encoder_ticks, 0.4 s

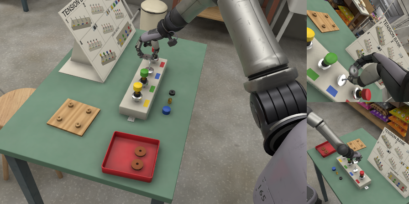R joints 154 47 -66 83 66 -39 -103, 288 -631 133, 0 0 -100, 93 -36 0, 28, tips 13 18 104, 20 59 105, 6 59 105, -8 36 47. Torso joints 775. Base. Camera 399 200 724, -13 -70 -70, -99 9 10
3805,2586,1294,2997,2802,1603,872,28,13,18,104,20,59,105,6,59,105,-8,36,47,775,0,0,2048

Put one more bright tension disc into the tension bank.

3819,2621,1274,2976,2796,1589,845,14,14,34,100,19,51,103,5,51,103,-8,35,47,775,0,0,2048
